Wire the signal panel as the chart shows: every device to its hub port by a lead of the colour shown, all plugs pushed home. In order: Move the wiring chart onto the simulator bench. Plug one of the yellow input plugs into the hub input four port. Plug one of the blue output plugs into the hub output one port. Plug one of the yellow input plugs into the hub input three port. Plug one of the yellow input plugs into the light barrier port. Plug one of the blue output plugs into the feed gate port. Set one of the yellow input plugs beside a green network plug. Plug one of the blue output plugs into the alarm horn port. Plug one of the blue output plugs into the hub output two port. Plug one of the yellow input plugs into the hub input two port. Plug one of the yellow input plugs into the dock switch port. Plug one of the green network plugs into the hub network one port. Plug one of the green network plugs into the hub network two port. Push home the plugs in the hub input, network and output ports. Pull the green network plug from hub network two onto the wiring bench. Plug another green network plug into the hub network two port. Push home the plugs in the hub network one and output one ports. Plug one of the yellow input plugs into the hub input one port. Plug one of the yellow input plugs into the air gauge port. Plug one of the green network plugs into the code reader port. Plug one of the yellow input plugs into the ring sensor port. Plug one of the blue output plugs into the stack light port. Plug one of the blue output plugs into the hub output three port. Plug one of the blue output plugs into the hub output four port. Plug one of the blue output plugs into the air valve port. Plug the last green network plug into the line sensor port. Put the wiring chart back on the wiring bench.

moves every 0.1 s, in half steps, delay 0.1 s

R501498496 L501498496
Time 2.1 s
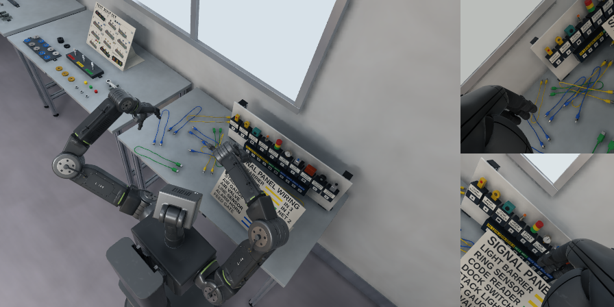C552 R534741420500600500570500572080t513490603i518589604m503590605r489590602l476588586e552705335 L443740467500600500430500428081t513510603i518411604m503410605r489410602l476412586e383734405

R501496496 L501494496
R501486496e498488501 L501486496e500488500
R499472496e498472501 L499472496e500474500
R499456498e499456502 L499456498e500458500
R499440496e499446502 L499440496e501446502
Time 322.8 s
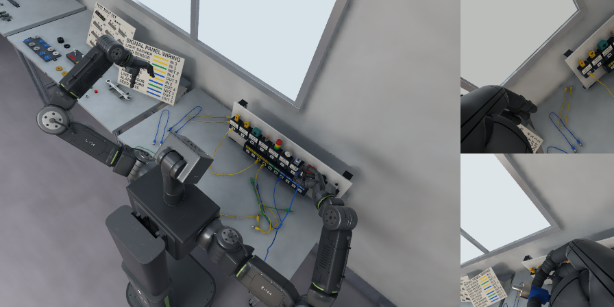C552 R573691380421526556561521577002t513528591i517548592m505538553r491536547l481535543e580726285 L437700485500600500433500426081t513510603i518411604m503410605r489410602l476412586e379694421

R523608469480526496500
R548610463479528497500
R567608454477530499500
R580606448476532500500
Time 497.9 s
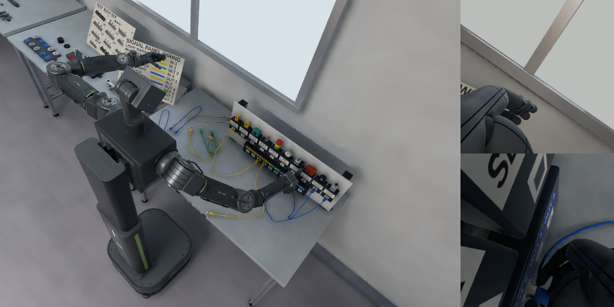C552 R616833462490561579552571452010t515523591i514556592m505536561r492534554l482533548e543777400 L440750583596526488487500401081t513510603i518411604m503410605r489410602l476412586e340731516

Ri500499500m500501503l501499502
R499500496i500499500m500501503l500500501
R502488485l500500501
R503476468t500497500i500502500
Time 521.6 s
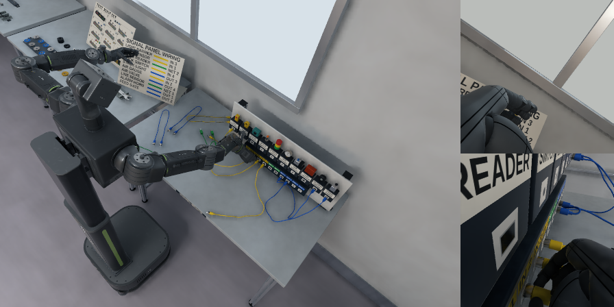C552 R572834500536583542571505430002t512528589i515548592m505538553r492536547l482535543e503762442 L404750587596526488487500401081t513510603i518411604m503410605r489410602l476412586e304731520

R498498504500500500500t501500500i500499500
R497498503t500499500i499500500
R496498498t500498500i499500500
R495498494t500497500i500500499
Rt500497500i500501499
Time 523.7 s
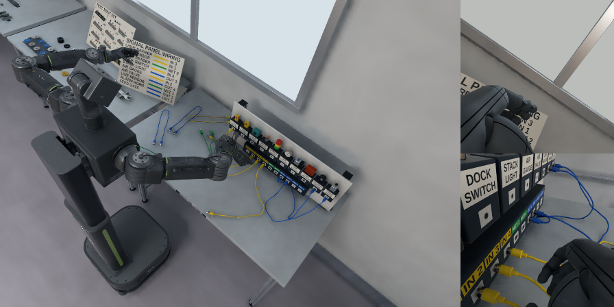C552 R562824488536583542571505430014t514521590i514558591m505536562r492534555l482533550e516751422 L404750587596526487487500401081t513510603i518411604m503410605r489410602l476412586e304731520

hold
R499500499e496520493
Re494538484
Re489556475
Re484564474
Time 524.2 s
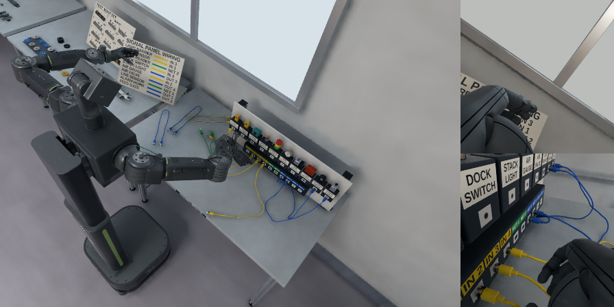C552 R561824488536583542571505430014t514521590i514558591m505536562r492534555l482533550e516753421 L404750587596526487487500401081t513510603i518411604m503410605r489410602l476412586e304731520

Re480566475
R502498496e476568476
R500498494501500499500e474566480
R491490478501488499500e487546453
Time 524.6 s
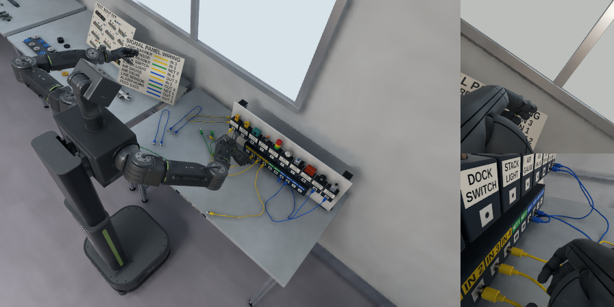C552 R561824489535584542571505430014t514521590i514558591m505536562r492534555l482533550e514762417 L404750587596526487487500401081t513510603i518411604m503410605r489410602l476412586e304731520

R480478456501474499500
R471466438500460497500
R463460429500452497500
R459458427501448499500
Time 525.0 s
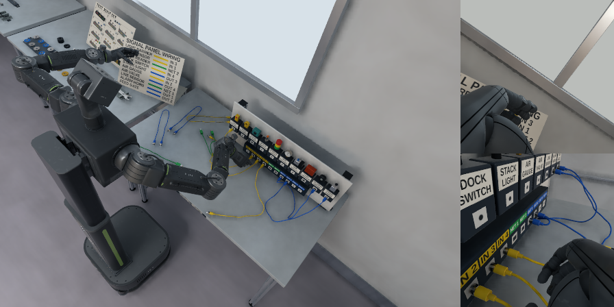C552 R559822484532583545578505437014t514521590i514558591m505536562r492534555l482533550e513767407 L404750587596526487487500401081t513510603i518411604m503410605r489410602l476412586e304731520

R456458427501448499500
R456458427501448499500
R454458425501448499500
R456458424500448500500
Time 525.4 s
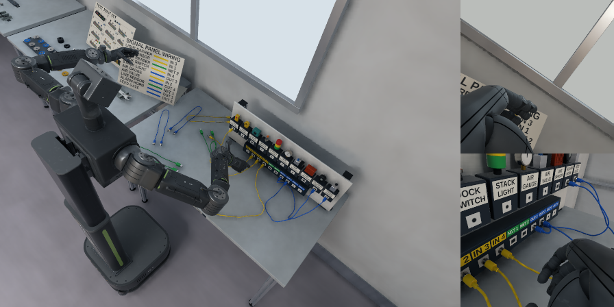C552 R553815474520583553591504460014t514521590i514558591m505536562r492534555l482533550e514760388 L404750587596526487487500401081t513510603i518411604m503410605r489410602l476412586e304731520

R456460424500446500500
R459462424500446500500
R460468423501446501500
R463474420501448501500
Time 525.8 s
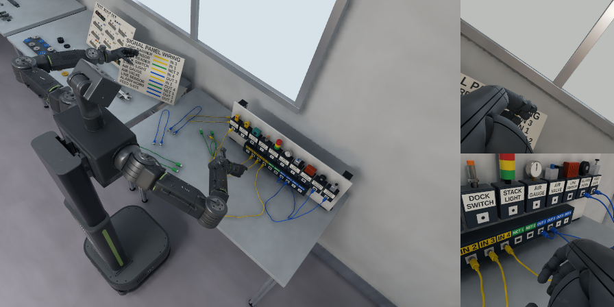C552 R546809463506583556599503486014t514521590i514558591m505536562r492534555l482533550e511749370 L404750587596526487487500401081t513510603i518411604m503410605r489410602l476412586e304731520

R466480417501448501500
R471486413501448501500
R474492411501446501500
R476500411501446501500
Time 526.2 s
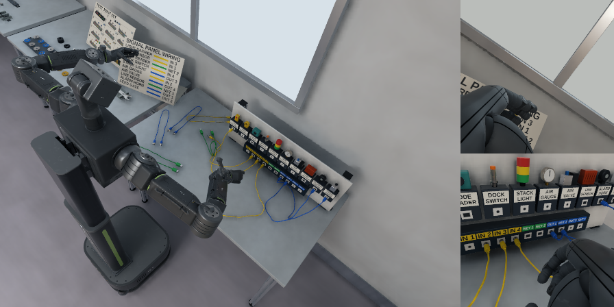C552 R540806451491583556599502513014t514521590i514558591m505536562r492534556l482533550e506737357 L404750587596526487487500401081t513510603i518411604m503410605r489410602l476412586e304731520

R478506410503448500500
R479514414503448500500
R480522418504450499500
R480534427503448500500
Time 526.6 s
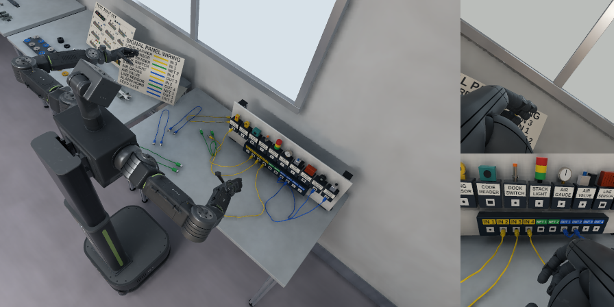C552 R537806438476582551592502539014t514521590i514558591m505536562r492534555l482533550e500727351 L404750587596526487487500401081t513510603i518411604m503410605r489410602l476412586e304731520

R478542434503448500500
R475554439501448501500
R473562441501448501500
R472568442501448501500
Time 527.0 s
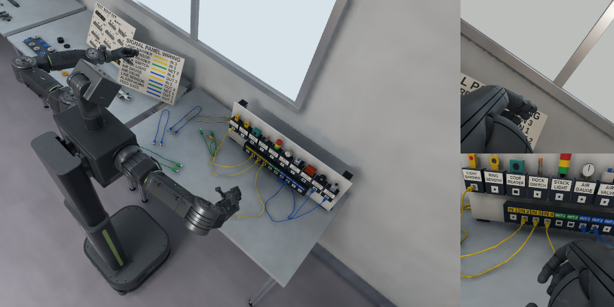C552 R533812428463582544578501562014t514521590i514558591m505536562r492534555l482533550e502722354 L404750587596526488487500401081t513510603i518411604m503410605r489410602l476412586e304731520

R472570442501448501500
R473572446500448500500
R477574451500448500500
R482578462500448500500
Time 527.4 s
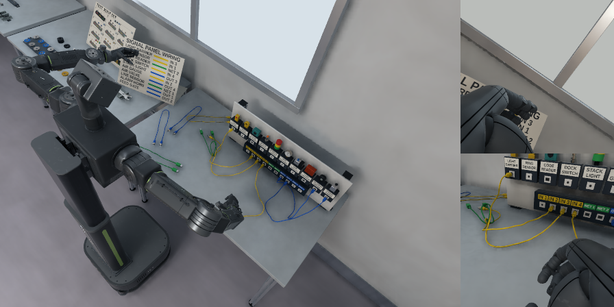C552 R529822419452581534558500581014t514521590i514558591m505536562r492534555l482533550e504730356 L404750587596526487487500401081t513510603i518411604m503410605r489410602l476412586e304731520

R489582472500450500500
R492578485499456501500
R496566493499464501500
R496546498497474500500
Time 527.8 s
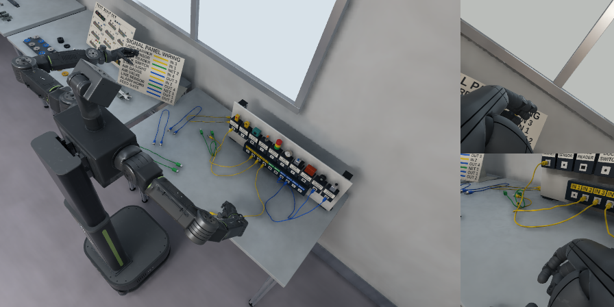C552 R527834414445581521535499594014t514521590i514558591m505536562r492534555l482533550e502747356 L404750587596526487487500401081t513510603i518411604m503410605r489410602l476412586e304731520

hold
R497510500
hold
hold
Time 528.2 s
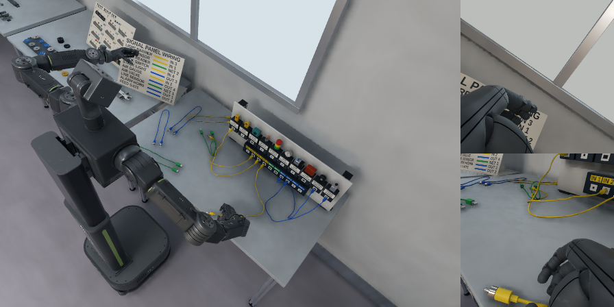C552 R527840414443581514524500597014t514521590i514558591m505536562r492534555l482533550e502756358 L404750587596526487487500401081t513510603i518411604m503410605r489410602l476412586e304731520

hold
R476502506504490499500
R454506512509482498500
R441512515510476499500
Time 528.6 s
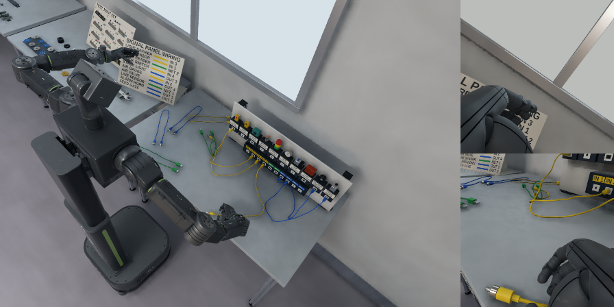C552 R525840414443581513522500598014t514521590i514558591m505536562r492534555l482533550e502756358 L404750587596526488487500401081t513510603i518411604m503410605r489410602l476412586e304731520

R443520514510478499500
R457526509
R471532507
R484530503
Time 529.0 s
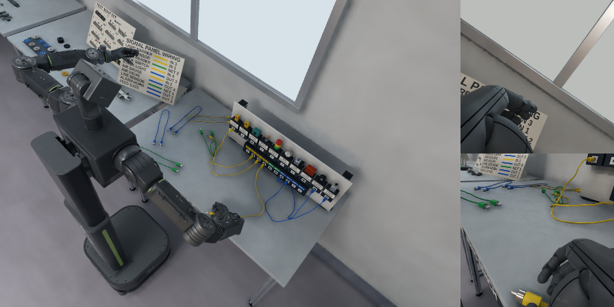C552 R517843416442581511512495599014t514521590i514558591m505536562r492534555l482533550e501758358 L404750587596526488487500401081t513510603i518411604m503410605r489410602l476412586e304731520

R490526501500498500500
hold
hold
Rt500500501
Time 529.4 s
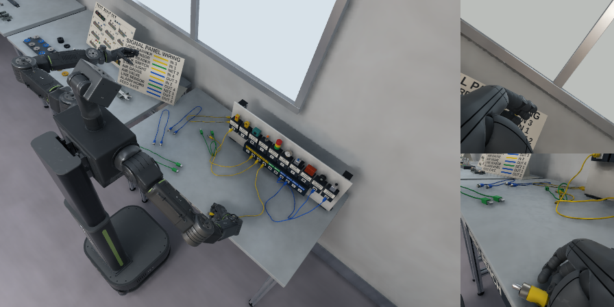C552 R516847417442581510511495599014t514521590i514558591m505536562r492534555l482533550e500761359 L404750587596526487487500401081t513510603i518411604m503410605r489410602l476412586e304731520

Rt500502501i500498501
Rt500504501i500496501
Ri501495500
Rt500504500i501495499
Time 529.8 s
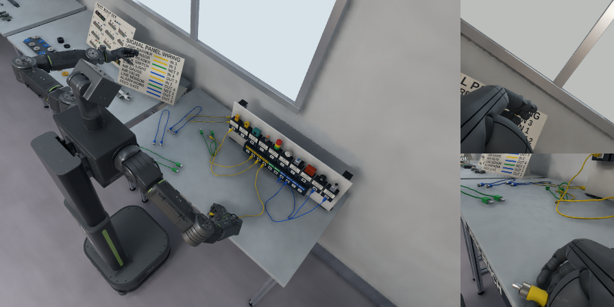C552 R516847417442581510510495599010t515523590i514556592m505536562r492534555l482533550e500761359 L404750587596526488487500401081t513510603i518411604m503410605r489410602l476412586e304731520

Rt499498500i501495500
Ri501495500
Ri500495500
Ri500495500
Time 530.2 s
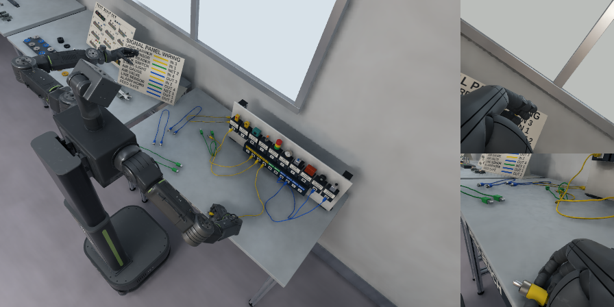C552 R516847417442581510510495599007t515523590i516550592m505536562r492534555l482533550e500762359 L404750587596526487487500401081t513510603i518411604m503410605r489410602l476412586e304731520

Ri500495500
Ri501497500
Rt499503500i501497498r500500499
Rt500508498i502493495m500500498r500500497l500500498
